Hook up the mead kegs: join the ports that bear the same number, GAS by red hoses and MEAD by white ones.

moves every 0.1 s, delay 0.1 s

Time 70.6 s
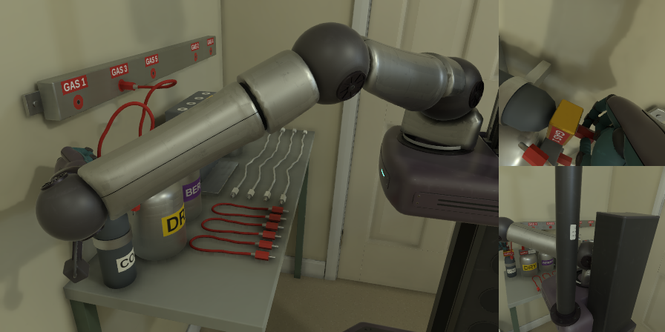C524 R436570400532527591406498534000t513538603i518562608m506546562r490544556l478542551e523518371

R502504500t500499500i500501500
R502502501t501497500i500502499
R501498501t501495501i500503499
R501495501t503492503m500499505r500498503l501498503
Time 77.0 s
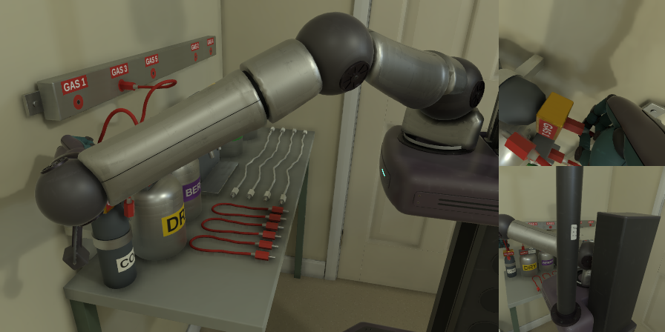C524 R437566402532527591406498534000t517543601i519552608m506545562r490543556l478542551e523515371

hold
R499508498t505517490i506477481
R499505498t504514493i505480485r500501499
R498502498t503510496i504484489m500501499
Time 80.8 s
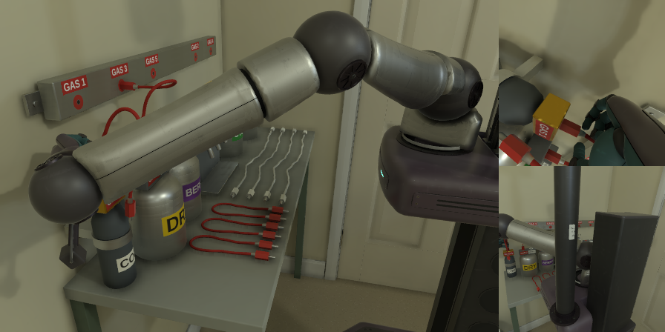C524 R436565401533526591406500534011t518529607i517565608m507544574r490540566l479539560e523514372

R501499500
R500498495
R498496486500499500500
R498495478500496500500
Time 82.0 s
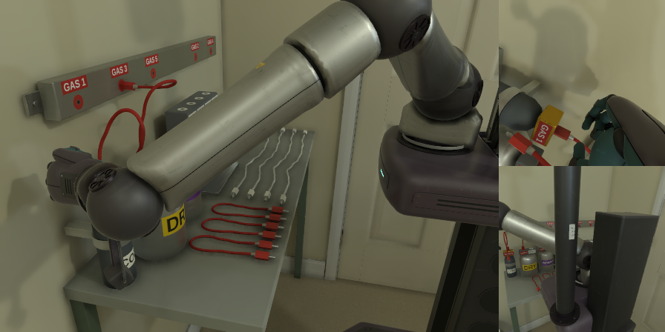C524 R438564386498524597400501498011t518529607i517565608m506544574r490540566l479539560e535502364

R522511494502474501500
R523514498503474502500
R523517501503474502500
R523517503503474502500e532497484
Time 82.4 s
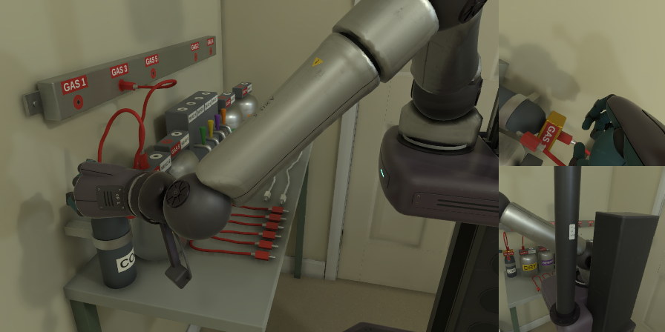C524 R443567383471521593405500470011t518529607i517565608m506544574r490540566l479539560e547494360

R523517505503474501500e528500485
R522515506502474501500e523500489
R520514508501474500500
R519512509499474499500
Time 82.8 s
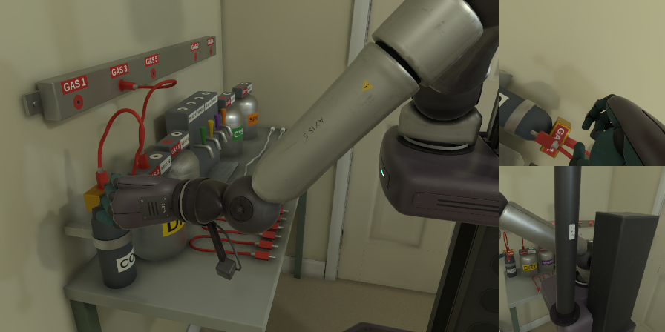C524 R448572384446517582416500445011t518529607i517565608m506544574r490540566l479539560e556493355

R517511509498475498500
R515510507498477498500
R512509505498481498500
R509506503499486498500
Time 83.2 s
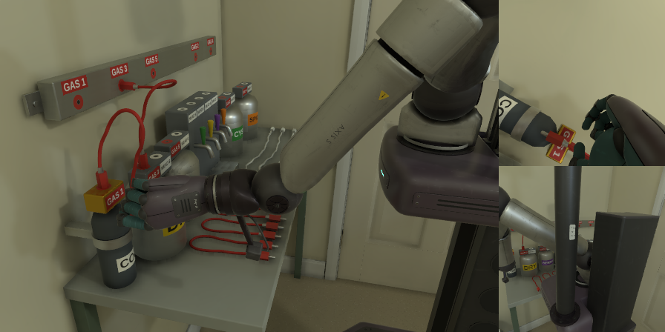C524 R452576385427518566433500426011t518529607i517565608m506544574r490540566l479539560e557491356

R506503502499492499500
hold
hold
hold
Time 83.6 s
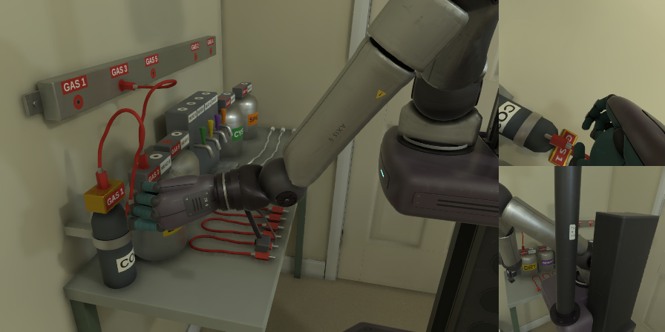C524 R454577386421520558440500420011t518529607i517565608m506544574r490540566l479539560e554489359

hold
R495503506499502501500t499495500i499505500
R489507511499505501500e492514495
R482510516499507501500
R479511517499508501500i500501500
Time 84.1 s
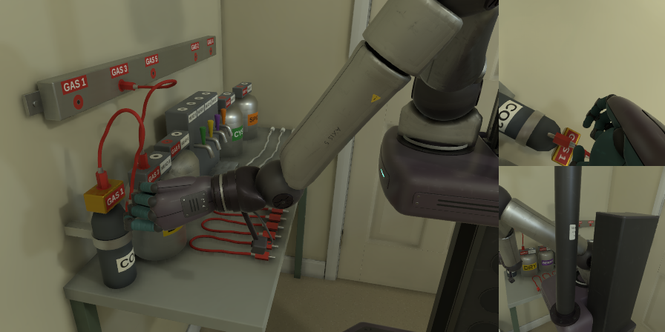C524 R452578387423520560438499421017t517525607i517570608m506544574r490540566l479539560e553491359

R480509517499506501500
R483507516
R487504513
R490503510
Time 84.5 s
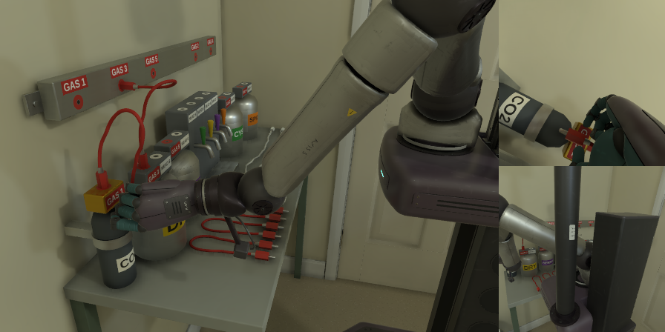C524 R446581393426520565434498425018t517524607i517570608m506544574r490540566l479539560e548496358

hold
R498500504
hold
hold
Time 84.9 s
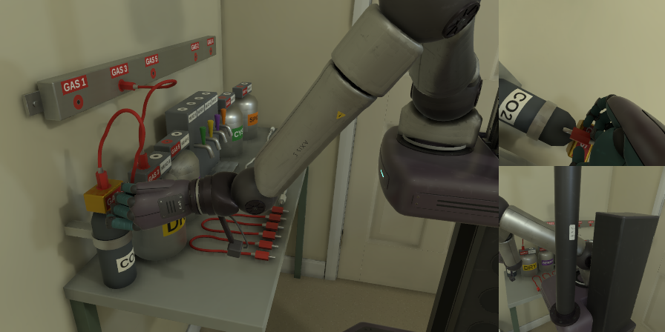C524 R444582395426520565434498425018t517524607i517570608m506544574r490540566l479539560e545497359

R501499501
hold
Rt501505500i501495500
hold
Ri501495500
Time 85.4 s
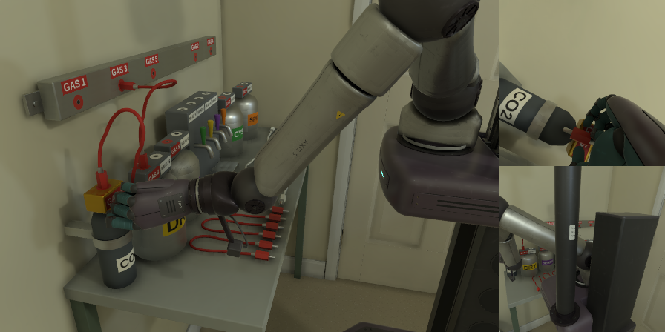C524 R444582395426520565434498425016t517525607i517569608m506544574r490540566l479539560e545497359

Ri500495500
Rt500501500i500495500
Rt500502500i500495500
Rt500503500i501495500
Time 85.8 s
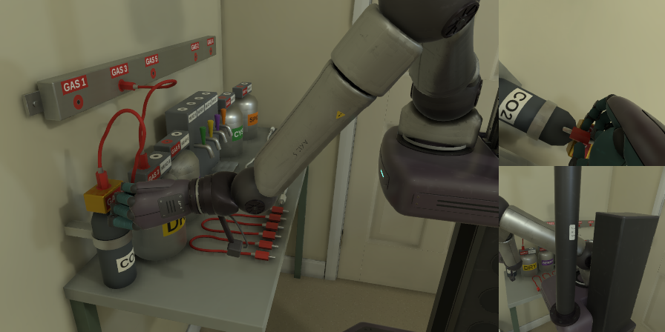C524 R444582395426520565434498425009t518529607i518562608m506544574r490540566l479539560e545497359

Rt500504500i501495500
Rt500502498i500497498m500500499r500500499l500500499
R502498500t501506496i501493495m500500497r500500497l500500498
R503495499t501510494i502490493l501500497
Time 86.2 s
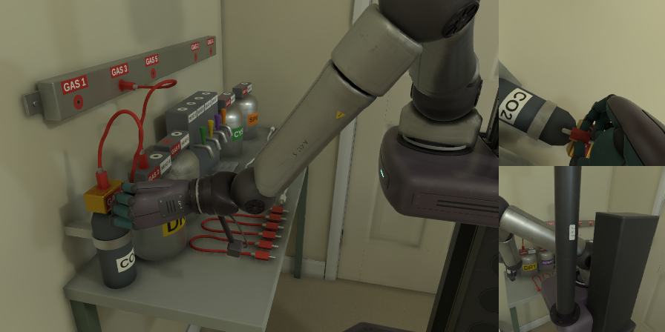C524 R444582395426520565434498425005t517531607i518559609m507544574r490540566l479539559e545497359

R506489497t501509496m500500497r500500497
R508483495t501510496i502489494m500500497r500500497l501501497e514487499
R510481494i502489495m500500497
R509482495m500500497r500500497l500500498
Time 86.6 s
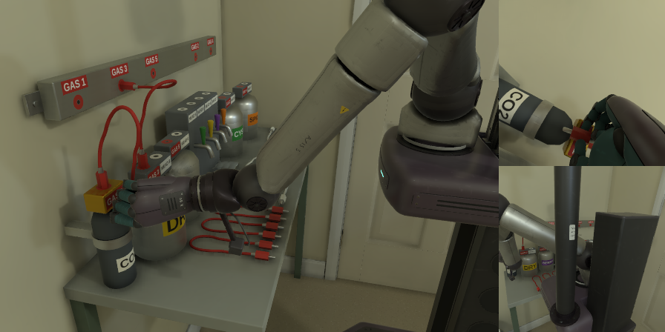C524 R445580394426520565434498425003t518533605i518559607m507544570r490540562l479539556e547495360

R507487496m500500497r500501497l500500498
hold
Ri502488493m500500497r500501498l500501498
hold
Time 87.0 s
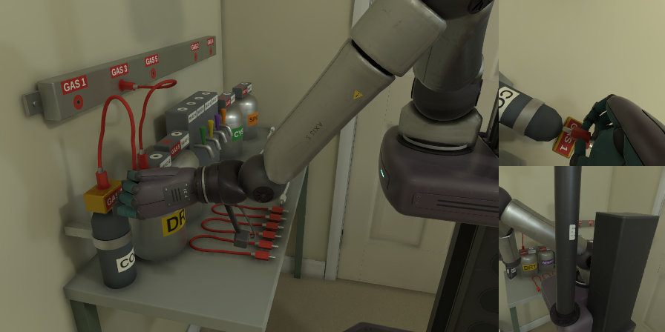C524 R447575392427520565434498425003t518533606i518559608m507544567r490541559l479540553e551491360

R501499501t500509496m500500497r500501498
Rm500501498l500501499
R501499501t501511495i503486492r500501499
R502495500504501497500t502518490i505480486r500501500
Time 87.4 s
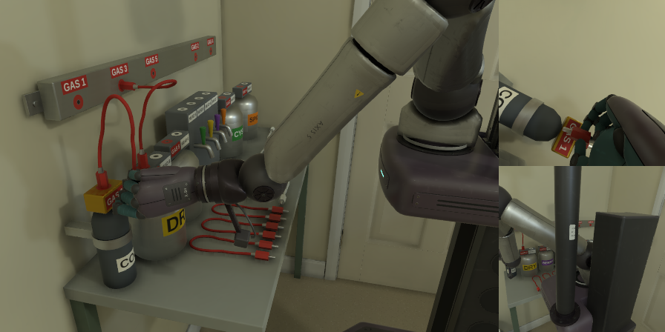C524 R447575392426520565434498425003t518533606i518559608m507544563r490542557l478541552e551491360

R503491499508501493500t502520488i505479484
R504486498513501489500t502522488i505478484r499501500
R505483498516501486500e525485498
R505482498519501485500r500501499
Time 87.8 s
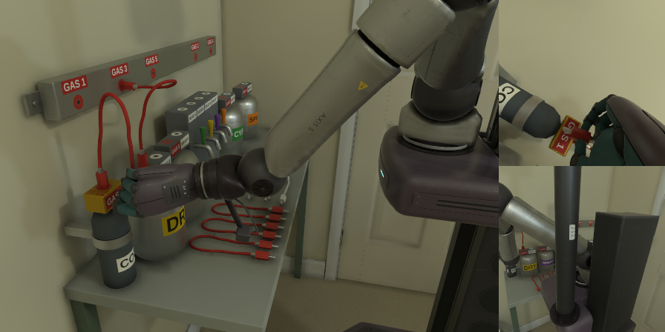C524 R447573392428520567433506426003t518534606i518558608m507545563r490542557l478541551e553489360

R506481497520501484500
R506481497520501483500
R506480497520502483500
R506480497520501483500
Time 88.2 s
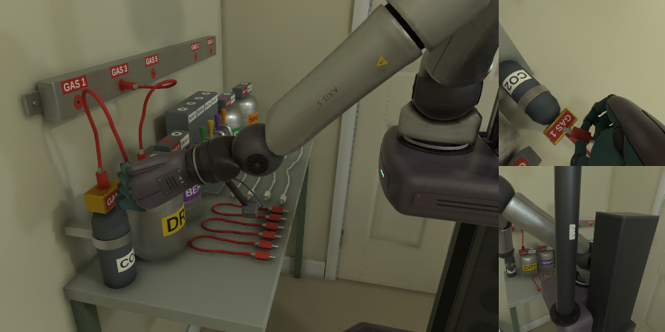C524 R449568391432518571435532431003t517534606i519558608m507545563r490543556l478541551e562486357

R506480496520501483500
R506480495519501483500e534557462
R506479495519501483500e525555469
R507479497519500484500e516538481
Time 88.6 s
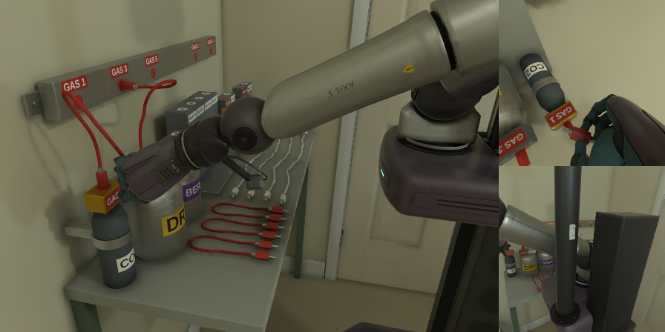C524 R450562390436515576443558441003t517534606i519558608m507545563r490543556l478541551e574498346

R507479501519498485500e508519491
R506479504517493486500
R505478508514489486500
R504478511511484486500
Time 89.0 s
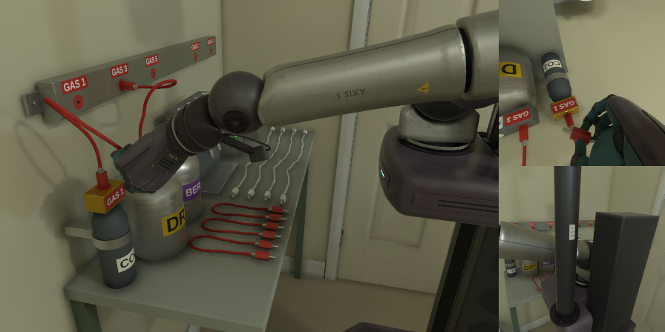C524 R452556390437510577456577453003t517534606i519558608m507545563r490543556l478541551e577506342

R504478513509481486500
R503477514508479487500
R503477514508479487500
R503476514508479487500
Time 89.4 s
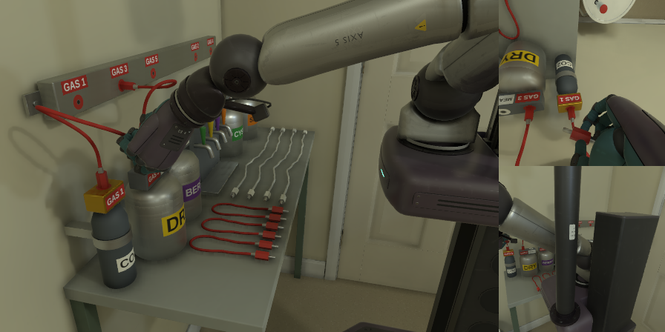C524 R452550392425513565477587456003t517534606i519558608m507545563r490543556l478541551e576488352

R503476513508479487500e496455545
R503476513507478487500e498463540
R503478514507478487500
R502480513507478489500
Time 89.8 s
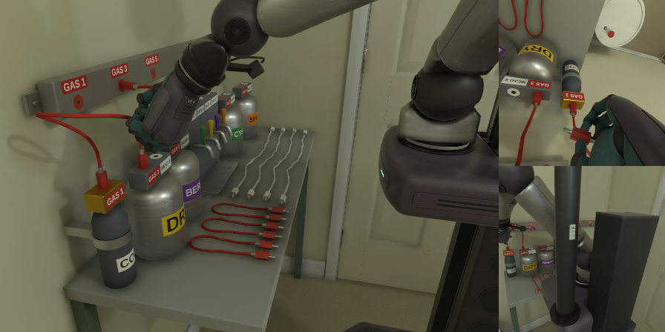C524 R453543396415520549499592461003t517534606i519558608m507545563r490543556l478541551e575472366

R501484512508477492500e497476535
R500489510508476495500e497479533
R500495508507476498500
R499499507507475499500
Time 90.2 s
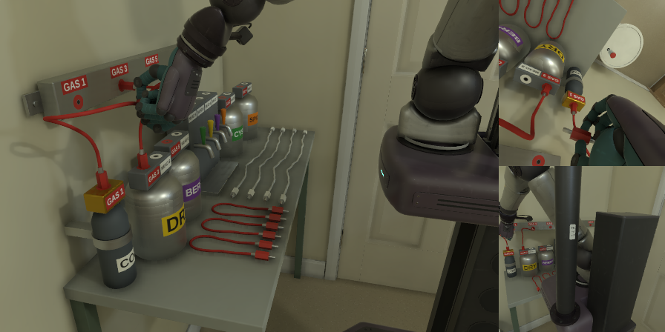C524 R452538398408526529517594470003t517534606i519558608m507545563r490543556l478541551e575464377

R499501507507475500500
R498501507507474501500
R498501507506474502500
R498501506506474502500
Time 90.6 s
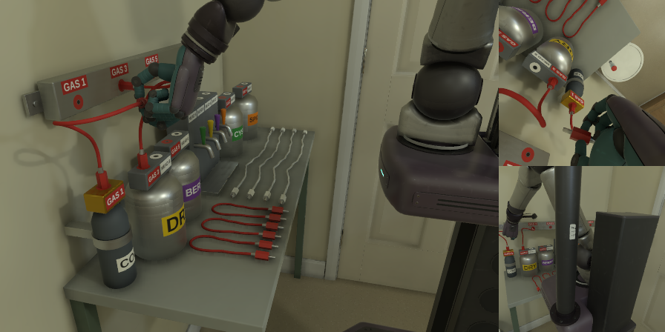C524 R452538400403526506524595483003t517534606i519558608m507545563r490543556l478541551e572458390

R498501506506474502500t504522488
R498501506507474501500
R498501506507474501500
R498501506507474501500
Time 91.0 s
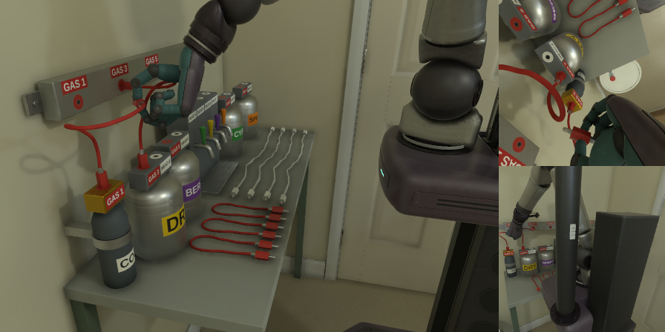C524 R451539400405525481526597496003t518534606i519558608m507545563r490543556l478541551e569455401

R498501506506474502500
R498501507506474502500
R498502507506474502500
R498502507507474501500
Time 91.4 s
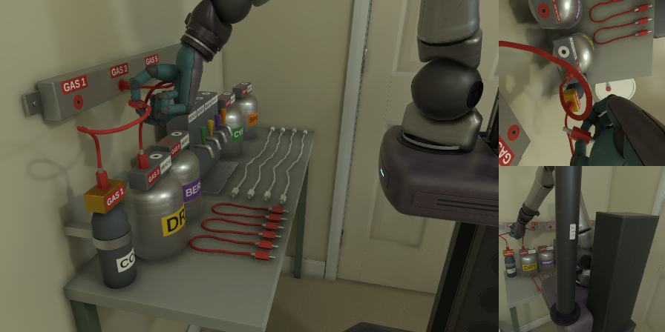C524 R450540401413526458524597510003t518534606i519558608m507545563r490543556l478541551e565455406

R498502507507474501500
R498502507506474501500
R498501507506476501500
R499501506505479501500
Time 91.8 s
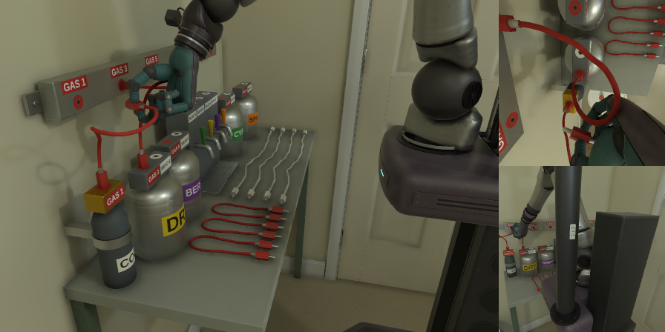C524 R449541402427529438519596523003t518534606i519558608m507545563r490543556l478541551e560456409

R499501505504484501500
R500501503502490501500
hold
hold
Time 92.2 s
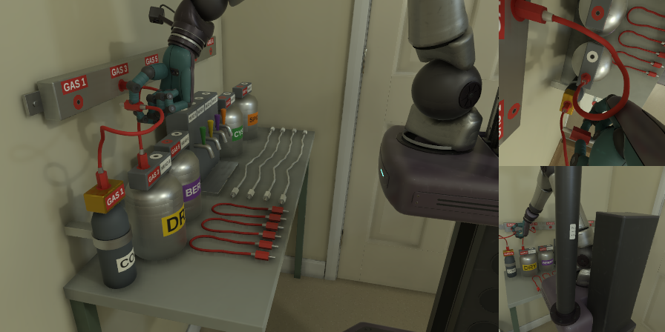C524 R449541403440532427513594530003t518534606i519558608m507545563r490543556l478541551e555458410

hold
hold
R494499503500499500500
R486499505
R477500507501498501500
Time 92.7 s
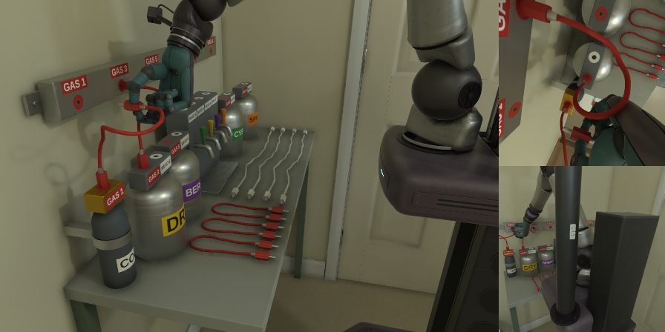C524 R449542403441532426512594531003t518534606i519558608m507545563r490543556l478541551e554458410

R471501508
R469500509501497502500
R469500509
R473499508
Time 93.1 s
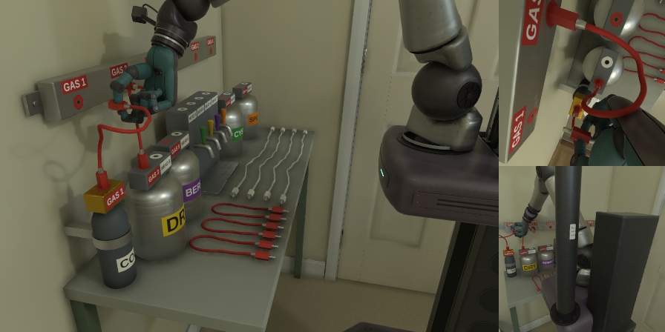C524 R441542406442532425511594532003t518534606i519558608m507545563r490543556l478541551e547462410

R477500507500499501500t503522486i505478485
R483499506
R489499505
R494499503
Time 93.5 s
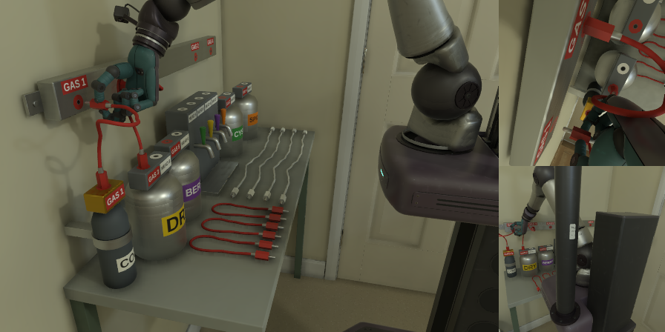C524 R433542408443532424509594533003t518534606i518558608m507545563r490543556l478541551e540466411

hold
hold
hold
hold
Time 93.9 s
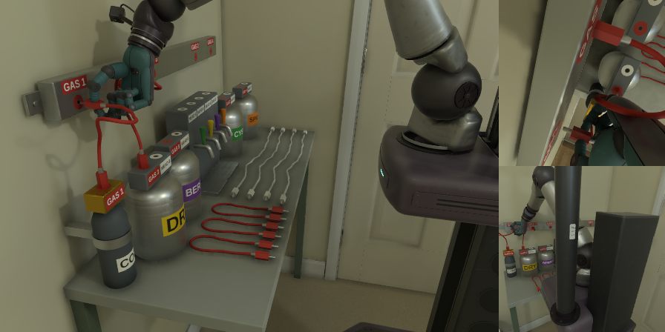C524 R431542408443532424509594533003t518534606i518558608m507545563r490543556l478541551e539467411

R501499501
R500499502
R499498502
R498498502
R497498502
R496499503
R496499503
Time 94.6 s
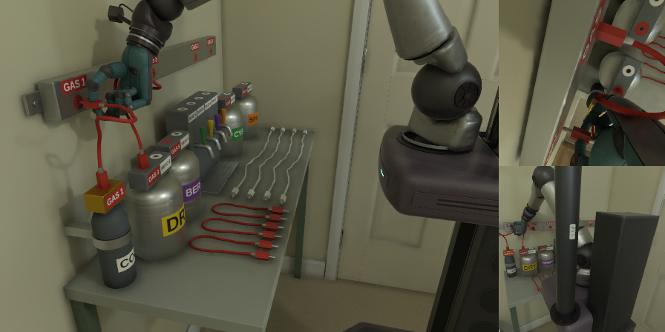C524 R430542408443532424509594533003t518534606i518558608m507545563r490543556l478541551e538468411

R497499502
hold
hold
hold
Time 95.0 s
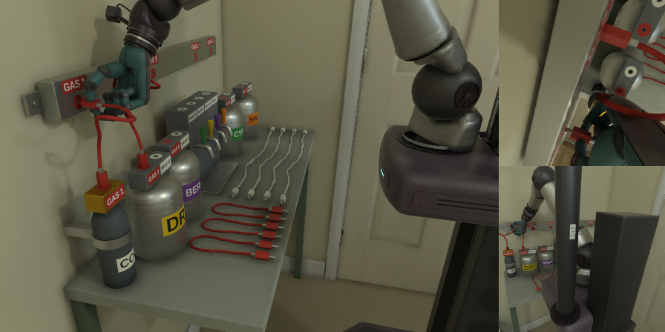C524 R429542409443532424509594533003t518534606i518558608m507545563r490543556l478541551e537468411

R498498502t504525483i506475482
R497497502t504527481i506474480
R496496502500500501500i506473479
R494495503t504527481
R492494503
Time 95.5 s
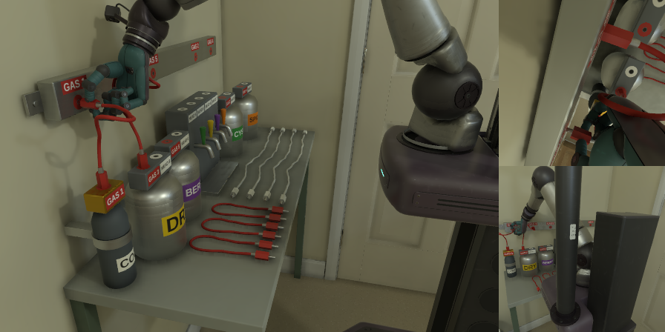C524 R429542409443532424509594533002t517535606i518559608m507545563r490543556l478541551e537469411

R490493503
R490494503
R490493503
hold
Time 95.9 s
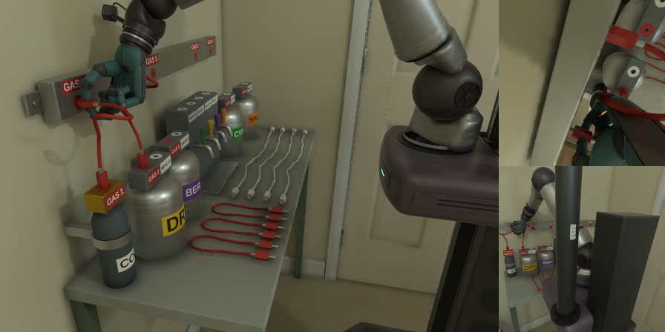C524 R427541409443532424510594532002t516536605i518560608m507545563r490543556l478541551e536470411

hold
hold
R493495503501499502500
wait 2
R492494504
R491494505
R490493506
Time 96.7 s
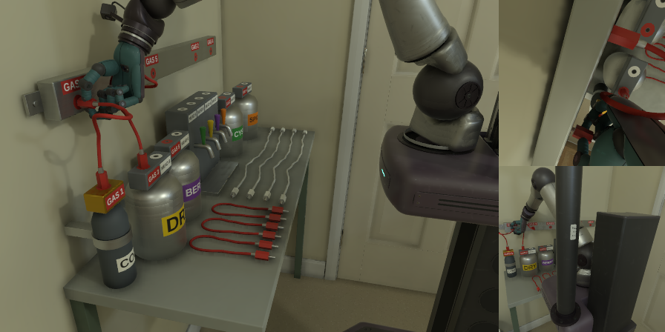C524 R427541409443532425510594533001t515537605i518561608m507545563r490543556l478541551e535470411

R489493506
R490493506
hold
hold
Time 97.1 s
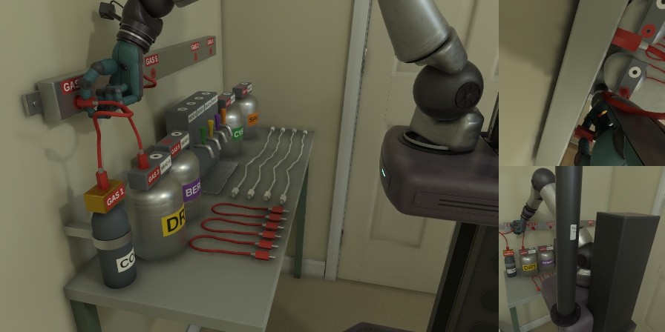C524 R426540409443532425510594533001t515538605i518562608m507545563r490543556l478541551e535471412

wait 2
R496497504
R498499503
R501501503
R503503502
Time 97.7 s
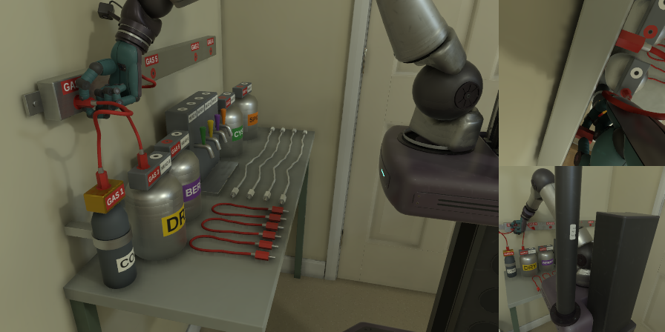C524 R425541410443532424509594533001t515538605i518562608m507545563r490543556l478541551e535471412

R504502502
R504502502
R504502502
hold
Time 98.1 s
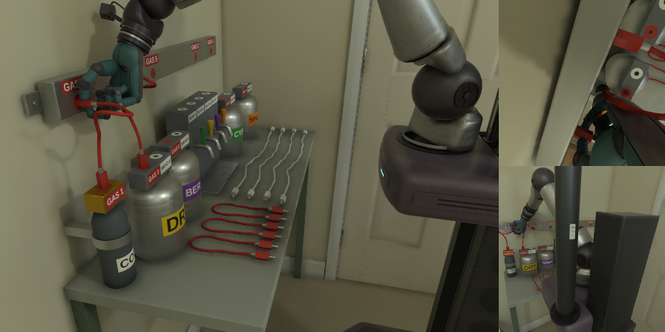C524 R426541409442532425508594533001t516537605i518561608m507545563r490543556l478541551e535470412

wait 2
R503501502t505523484i506473481m500500501r500500501
Rt503512494i503485491m500499505r500499502l500500502
Rt501497501i500501498m500498508r500499505l501498507
Rt500491501i499508499m500500506r500498505l500499505
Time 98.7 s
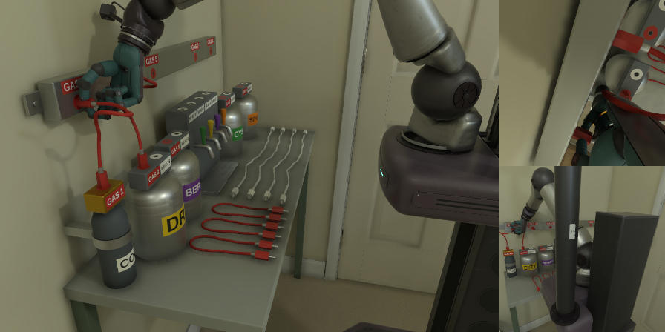C524 R426541410443532424508594534002t517535606i518560608m507544566r490543558l478541553e536470412

Rt501490501i499509499m500500503l500499503
Rt500492501i499508500m500500504r500500502l500500502
Rt500498500r500500502
Ri500502500
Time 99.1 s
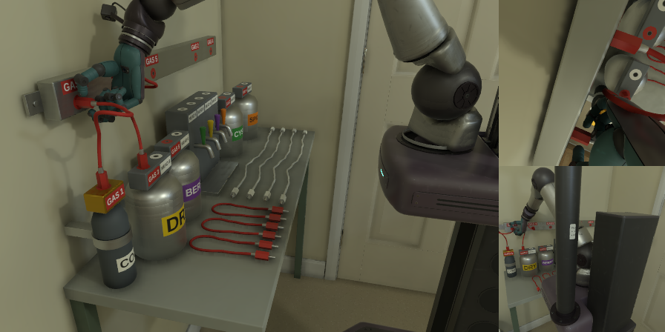C524 R426542410443532424508594534017t517525607i517569607m507544572r490541562l478540558e536470412

R501498500t500502499r500500502l501500501
Ri500500501r500500502
R501497501i500499501
R502497503i500498500r500499501l500499501
R505494508i500498500r500499501
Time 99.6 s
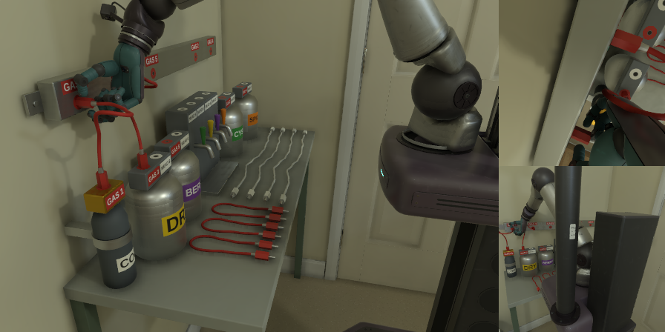C524 R426541410443532424508594533015t517526606i517570608m507544574r490541565l479540559e536470412

R510490516i500498500
R517481520
R525469520i500499500
R533460517500501499500
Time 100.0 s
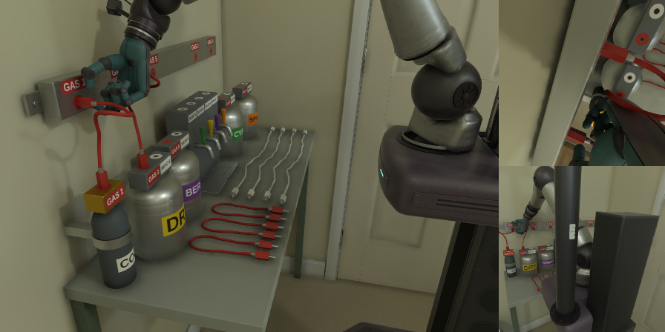C524 R429538414443532424508594533014t517527606i517568608m507544574r490540566l478539560e538468413

R539456514499503497500
R541462513498507494500
R542474516497512490500
R542487518497515487500
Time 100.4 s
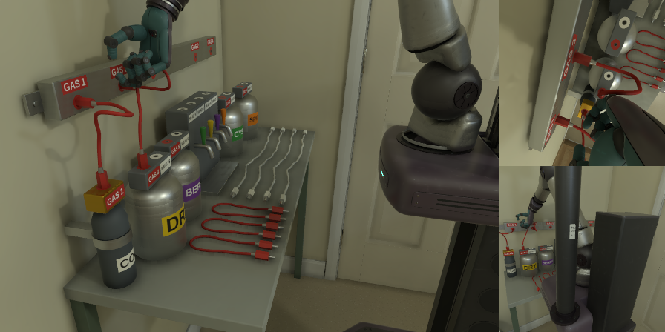C524 R440526418440533427513594531014t517527606i517567608m507544574r490540566l478539560e548461414

R542496520496518485500
R542499521496519484500
R542501521495520483500
R542501521495520483500
